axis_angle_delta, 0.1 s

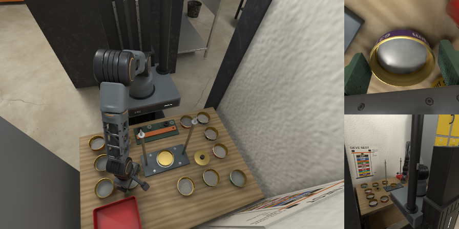R 482 -152 25, 6 8 -100, 76 -65 0, 94. Base. Camera 689 -90 807, -52 25 -82, 33 94 8

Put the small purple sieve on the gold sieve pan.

position: -0.1 -0.1 0.0; gripper: 5.4
